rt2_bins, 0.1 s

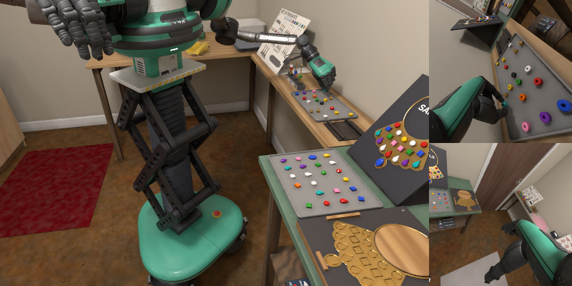R 342 -377 1241, 0 0 -100, 100 0 0, 96, tips 15 -12 123, 21 106 124, 4 106 125, -13 107 122, -28 104 102. L 327 598 843, 25 34 -90, -86 51 -5, 4, tips 15 -32 125, 16 -59 126, 7 -43 70, -10 -41 62, -22 -39 56. Base. Camera 780 -553 1334, -59 59 -55, 73 69 -4

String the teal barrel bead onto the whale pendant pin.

0 128 128 128 128 128 128 0 128 128 128 128 128 128 128 128 128 128 128 128 128 128 128 123 130 133 128 128 128 255 128 128 128 128 128 128 128 128 128 128 128 128 128 128 128 128 128 128
